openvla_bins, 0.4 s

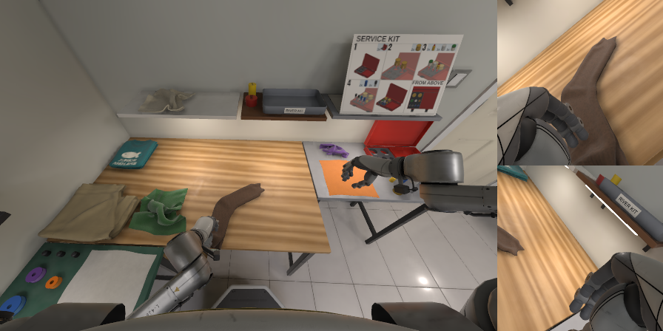R 377 58 611, -4 61 79, -51 -70 51, 20, tips 16 32 134, 25 68 135, 6 69 136, -11 70 131. L -146 283 667, 0 67 74, -12 74 -66, 41, tips 14 -22 134, 25 -79 135, 6 -79 135, -11 -80 131. Base. Head 0 48. Camera 737, 0 -67 -75

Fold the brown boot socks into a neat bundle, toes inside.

128 128 128 128 128 128 49 128 128 128 128 128 128 128 128 128 128 128 128 123 91 122 129 151 154 144 127 134 128 128 123 128 128 122 128 128 123 128 128 128 128 128 128
